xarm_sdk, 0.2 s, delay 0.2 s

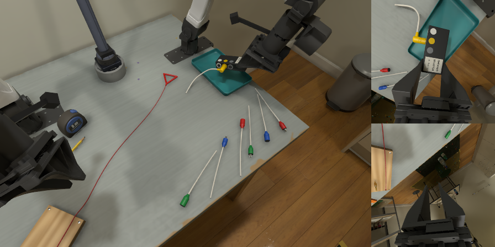R 424 -220 1020, 60 18 -78, 22 90 38, 26. L 291 334 892, -23 -19 -96, -43 90 -7, 45. Camera 641 -153 1390, -44 33 -83, 59 81 1
right.set_servo_cartesian([423.9, -220.1, 1019.6, 154.1, 30.2, 152.3])
right.set_gripper_position(290)
left.set_servo_cartesian([290.7, 333.5, 892.3, -175.7, -16.7, -155.9])
left.set_gripper_position(515)

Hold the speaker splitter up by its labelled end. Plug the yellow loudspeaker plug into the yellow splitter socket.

right.set_servo_cartesian([423.7, -220.1, 1019.5, 154.2, 30.2, 152.4])
left.set_servo_cartesian([285.1, 336.2, 868.4, -178.6, -23.2, -154.8])
left.set_gripper_position(401)
